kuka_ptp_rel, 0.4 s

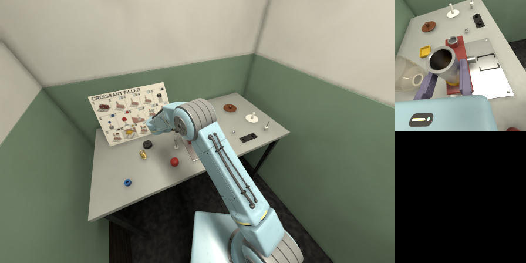R joints -42 49 7 84 -104 114 -80, 560 263 151, 43 -84 -33, -89 -46 0, 41. Torso joints 437. Base. Head 5 45. Camera 21 192 646, 70 6 -71, 8 -100 0

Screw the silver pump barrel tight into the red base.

PTP_REL {A1 0.11, A2 0.58, A3 0.03, A4 0.11, A5 0.13, A6 -0.45, A7 0.83}
GRIP(31.8)
